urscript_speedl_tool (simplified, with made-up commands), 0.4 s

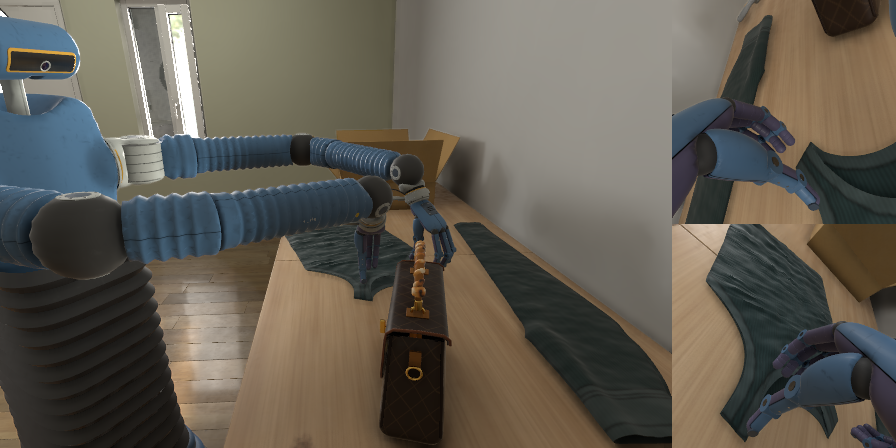R 63 407 812, -1 100 -2, 12 2 99, 60, tips 15 4 143, 23 79 142, 6 79 142, -10 80 138. L 217 405 866, -4 100 6, -58 -7 81, 58, tips 15 -6 144, 23 -79 142, 6 -80 142, -10 -81 137. Camera 1267, -1 33 94, 100 2 0

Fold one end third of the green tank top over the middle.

right: speedl(in_tool([0.001, 0.010, 0.014, 0.00, 0.00, 0.00]), a=5)
right: rq_move(123)
right: set_thumb([0.000, 0.000, 0.000])
right: set_index([0.000, 0.000, 0.000])
right: set_middle([0.000, 0.000, 0.000])
right: set_ring([0.000, 0.000, 0.000])
left: speedl(in_tool([-0.002, -0.014, 0.018, 0.00, 0.00, 0.00]), a=5)
left: rq_move(120)
left: set_thumb([0.000, 0.000, 0.000])
left: set_index([0.000, 0.000, 0.000])
left: set_middle([0.000, 0.000, 0.000])
left: set_ring([0.000, 0.000, 0.000])
